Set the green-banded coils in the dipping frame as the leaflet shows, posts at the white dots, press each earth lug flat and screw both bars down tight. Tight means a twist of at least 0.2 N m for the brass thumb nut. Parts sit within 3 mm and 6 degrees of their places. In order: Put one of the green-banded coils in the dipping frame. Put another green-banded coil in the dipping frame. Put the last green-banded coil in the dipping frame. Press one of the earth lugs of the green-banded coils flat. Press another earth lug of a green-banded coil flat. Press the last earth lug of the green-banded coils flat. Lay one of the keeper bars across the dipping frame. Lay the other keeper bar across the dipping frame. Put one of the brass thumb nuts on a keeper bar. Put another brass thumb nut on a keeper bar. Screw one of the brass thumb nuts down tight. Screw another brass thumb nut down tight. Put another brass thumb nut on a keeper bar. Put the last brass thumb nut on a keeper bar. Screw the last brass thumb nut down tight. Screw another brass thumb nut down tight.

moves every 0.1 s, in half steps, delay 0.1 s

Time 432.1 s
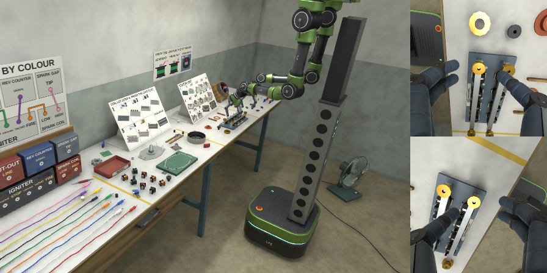C527 R602703796500600500600500495057t500463646i512538647m488536647e698629764 L568704741500600501413499549057t500537645i512463646m488462646e640629669

R651436553500528500500t500499500 L522434363500458500500
R649444552500526500500 L523442358500456500500
R634452547501524497500 L521450370498460501500
R602464536501518497500 L516462397498468501500
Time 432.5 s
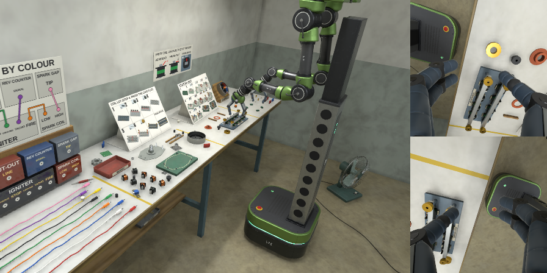C527 R623693804499600500598500481058t500462646i512537647m488537647e713627754 L571694722500600501405500530059t500539645i512462647m488462646e652627659

R570476526501514497500 L511474427498476501500
R540488515 L505486457
hold
hold
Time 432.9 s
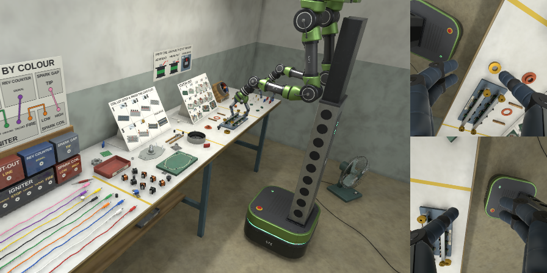C527 R637688809500600500596500473059t500462646i512537647m488537647e718625746 L574689708500600501401500515060t500539645i512462647m488462646e661625655

L501498497
hold
hold
hold
